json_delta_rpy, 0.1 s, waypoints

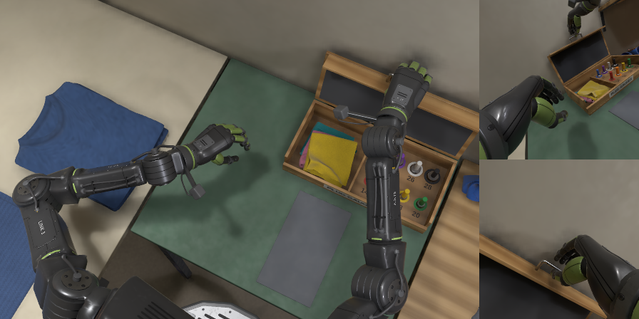R 795 -166 1157, 62 -1 -78, 78 1 62, 18, tips 15 30 124, 21 63 126, 4 64 125, -13 63 122, -27 66 109. L 518 114 1028, 33 -39 -86, -86 24 -45, 23, tips 15 -28 124, 21 -65 125, 4 -66 125, -12 -67 122, -27 -68 110. Base. Camera 84 -174 2371, 29 19 -94, 45 -89 -4

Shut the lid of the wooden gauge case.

{"right": {"position": {"x": -0.4, "y": 0.0, "z": -6.1}, "rotation": {"roll": 0.1, "pitch": 0.0, "yaw": 0.5}, "grip": 0.20, "thumb": {"thumb_x": 0.0, "thumb_y": 0.2, "thumb_z": 0.0}, "index": {"index_x": 0.0, "index_y": -0.1, "index_z": 0.0}, "middle": {"middle_x": 0.0, "middle_y": -0.1, "middle_z": 0.0}, "ring": {"ring_x": 0.0, "ring_y": -0.1, "ring_z": 0.0}, "little": {"little_x": 0.1, "little_y": 0.0, "little_z": 0.0}}, "left": {"position": {"x": 0.0, "y": 0.0, "z": 0.3}, "rotation": {"roll": -0.6, "pitch": 0.1, "yaw": 0.1}, "thumb": {"thumb_x": 0.0, "thumb_y": -0.1, "thumb_z": 0.0}, "index": {"index_x": 0.0, "index_y": 0.1, "index_z": 0.0}, "middle": {"middle_x": 0.0, "middle_y": 0.1, "middle_z": 0.0}, "ring": {"ring_x": 0.0, "ring_y": -0.1, "ring_z": 0.0}, "little": {"little_x": 0.0, "little_y": -0.2, "little_z": 0.0}}}
